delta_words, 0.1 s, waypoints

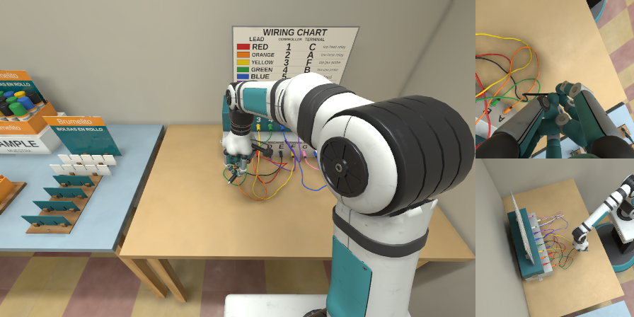R 3 538 486, -4 99 -12, -100 -4 3, 16, tips 0 25 105, 15 -4 148, 4 11 148, 4 -11 124, 23 10 79. Base. Head 0 45. Camera 1557, 0 71 71, 100 0 0

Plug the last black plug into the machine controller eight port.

R left 3 up 4 cw 11 open 5t500503494i496508497m503489496r508494487l498497513 B500500500 E498502
